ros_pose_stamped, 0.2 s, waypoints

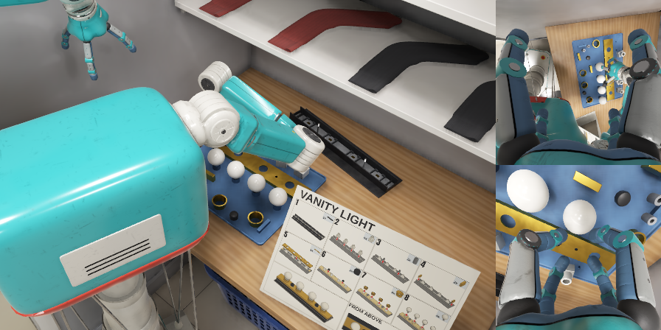R 255 -413 119, -1 0 -100, 100 2 -1, 38, tips 0 -26 123, 25 0 123, 0 25 123, -25 0 123. L 273 -140 510, 32 -19 -93, 78 -50 37, 126, tips 0 73 123, 73 0 123, 0 -73 123, -73 0 123. Base. Camera -698 70 1157, 58 -36 -73, -51 -86 2
right_pose: {position: {x: 0.2548, y: -0.4129, z: 0.1190}, orientation: {x: -0.699, y: -0.715, z: 0.004, w: 0.003}}
right_gripper: {position: 0.0378}
right_thumb: {thumb_x: 0.0000, thumb_y: -0.0259, thumb_z: 0.1232}
right_index: {index_x: 0.0252, index_y: 0.0000, index_z: 0.1233}
right_middle: {middle_x: 0.0000, middle_y: 0.0253, middle_z: 0.1233}
right_ring: {ring_x: -0.0253, ring_y: 0.0000, ring_z: 0.1233}
left_pose: {position: {x: 0.2725, y: -0.1397, z: 0.5105}, orientation: {x: 0.861, y: 0.472, z: 0.098, w: 0.162}}
left_gripper: {position: 0.1261}
left_thumb: {thumb_x: 0.0000, thumb_y: 0.0727, thumb_z: 0.1231}
left_index: {index_x: 0.0728, index_y: 0.0000, index_z: 0.1231}
left_middle: {middle_x: 0.0000, middle_y: -0.0728, middle_z: 0.1231}
left_ring: {ring_x: -0.0728, ring_y: 0.0000, ring_z: 0.1231}
base: {forward: 0.0000, left: 0.0000, turn_left: 0.000}

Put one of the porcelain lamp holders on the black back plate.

right_pose: {position: {x: 0.2521, y: -0.4307, z: 0.1170}, orientation: {x: -0.699, y: -0.715, z: -0.002, w: 0.001}}
right_gripper: {position: 0.0377}
right_thumb: {thumb_x: 0.0000, thumb_y: -0.0257, thumb_z: 0.1236}
right_index: {index_x: 0.0256, index_y: 0.0000, index_z: 0.1234}
right_middle: {middle_x: 0.0000, middle_y: 0.0255, middle_z: 0.1234}
right_ring: {ring_x: -0.0255, ring_y: 0.0000, ring_z: 0.1234}
left_pose: {position: {x: 0.2723, y: -0.1399, z: 0.5101}, orientation: {x: 0.861, y: 0.472, z: 0.097, w: 0.161}}
